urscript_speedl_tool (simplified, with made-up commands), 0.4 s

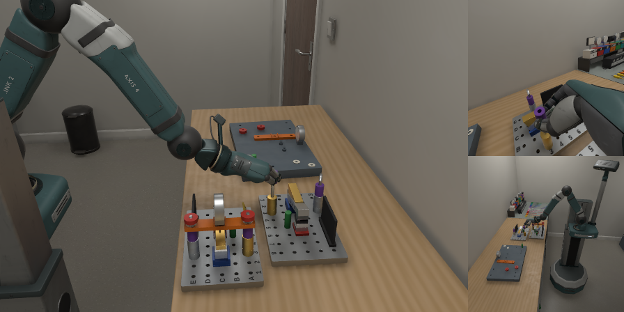R 84 465 775, 52 64 57, 74 0 -67, 7, tips 16 31 124, 16 61 126, 6 45 62. Base. Camera 596, -1 46 89, 100 2 0

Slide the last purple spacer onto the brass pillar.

speedl(in_tool([-0.019, 0.000, 0.016, 0.00, 0.00, 0.00]), a=5)
rq_move(255)
set_thumb([0.000, 0.000, 0.000])
set_index([0.000, 0.000, 0.000])
set_middle([0.000, 0.000, 0.000])
set_base([0.000, 0.000, 0.000])
